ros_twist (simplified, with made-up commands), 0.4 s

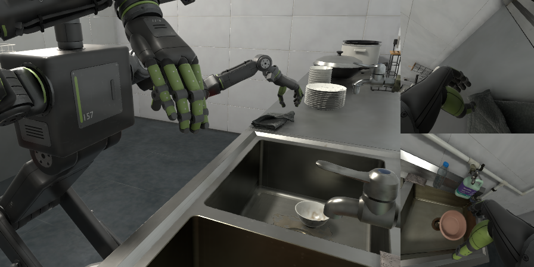R 460 -207 1109, 0 0 -100, 91 -42 0, 96, tips 15 -12 123, 21 106 124, 4 106 125, -13 107 122, -28 104 102. L 441 755 879, 6 23 -97, -92 -37 -15, 37, tips 14 -21 124, 22 -73 126, 4 -73 126, -13 -73 122, -28 -75 109. Camera 702 -600 1248, -43 83 -35, 89 45 -1

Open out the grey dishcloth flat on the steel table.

right_twist: {linear: {x: 0.000, y: 0.000, z: 0.000}, angular: {x: 0.00, y: 0.00, z: 0.00}}
right_gripper: {position: 0.096}
right_thumb: {thumb_x: 0.000, thumb_y: 0.000, thumb_z: 0.000}
right_index: {index_x: 0.000, index_y: 0.000, index_z: 0.000}
right_middle: {middle_x: 0.000, middle_y: 0.000, middle_z: 0.000}
right_ring: {ring_x: 0.000, ring_y: 0.000, ring_z: 0.000}
right_little: {little_x: 0.000, little_y: 0.000, little_z: 0.000}
left_twist: {linear: {x: 0.011, y: -0.005, z: 0.006}, angular: {x: -0.29, y: -0.09, z: 1.08}}
left_gripper: {position: 0.036}
left_thumb: {thumb_x: 0.002, thumb_y: -0.002, thumb_z: 0.002}
left_index: {index_x: -0.003, index_y: 0.002, index_z: -0.002}
left_middle: {middle_x: 0.000, middle_y: 0.003, middle_z: 0.000}
left_ring: {ring_x: 0.000, ring_y: 0.000, ring_z: 0.000}
left_little: {little_x: 0.000, little_y: 0.000, little_z: 0.000}
